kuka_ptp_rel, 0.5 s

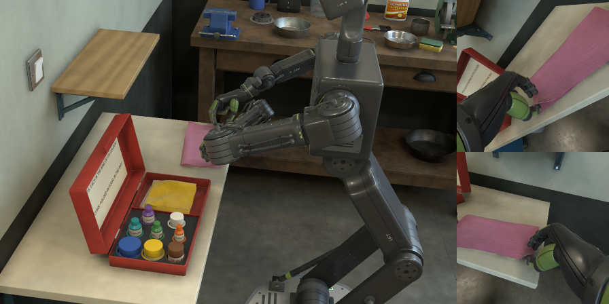R joints -35 69 6 120 -128 20 -136, 389 -307 863, 19 48 -86, 98 -7 17, 20, tips 15 30 124, 24 64 125, 6 65 125, -10 41 64, -22 40 59. L joints 68 -2 -103 106 23 -109 103, 382 -71 865, 17 17 -97, -98 0 -17, 23, tips 15 -28 124, 23 -66 125, 6 -66 125, -10 -41 64, -22 -40 59. Torso joints 440. Base. Camera 210 1626 1965, 6 -84 -53, -99 -10 5

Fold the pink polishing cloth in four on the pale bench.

R: PTP_REL {A1 -3.14, A2 0.54, A3 2.24, A4 0.65, A5 0.64, A6 -1.01, A7 -0.52}
R: GRIP(32.9)
R: SET_thumb({thumb_x -0.1, thumb_y -6.4, thumb_z 0.1})
R: SET_index({index_x 0.0, index_y 5.5, index_z 0.2})
R: SET_middle({middle_x 0.0, middle_y 5.3, middle_z 0.3})
R: SET_ring({ring_x 0.0, ring_y -1.0, ring_z 0.6})
R: SET_little({little_x 0.9, little_y -0.6, little_z 1.0})
L: PTP_REL {A1 -1.28, A2 -0.01, A3 0.66, A4 0.96, A5 -1.17, A6 -1.55, A7 -0.48}
L: GRIP(37.8)
L: SET_thumb({thumb_x -0.2, thumb_y 6.5, thumb_z -0.1})
L: SET_index({index_x 0.0, index_y -6.9, index_z 0.0})
L: SET_middle({middle_x 0.0, middle_y -8.0, middle_z 0.0})
L: SET_ring({ring_x 0.0, ring_y 1.1, ring_z 1.5})
L: SET_little({little_x 0.2, little_y 0.6, little_z 0.9})
